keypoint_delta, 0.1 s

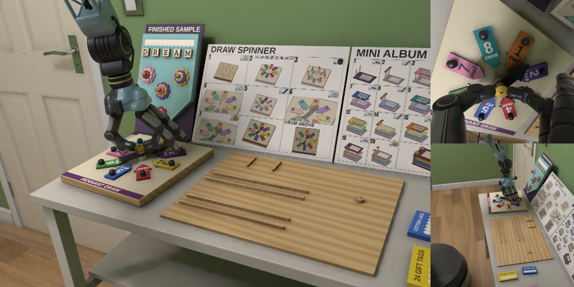R -234 438 1003, 11 99 -1, 98 -11 -13, 20, tips 0 -24 157, 30 113 167, 0 19 159, -30 105 171. Camera 495, -3 40 92, 100 8 0

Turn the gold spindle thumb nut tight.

R500500502516498497484502495t500511495i500494504m500483491r500492504
